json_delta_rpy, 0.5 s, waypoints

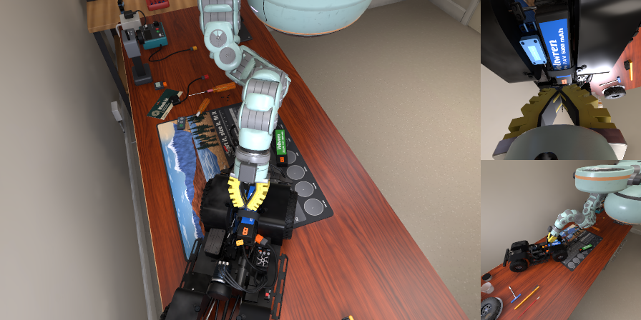R 335 463 179, 31 45 -84, -86 51 -4, 0. Camera 424 814 792, -14 -60 -79, -95 30 -6

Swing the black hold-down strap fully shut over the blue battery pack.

{"arm": {"position": {"x": -27.2, "y": -36.9, "z": 39.5}, "rotation": {"roll": 6.8, "pitch": -1.1, "yaw": -0.5}, "grip": 0.73}}
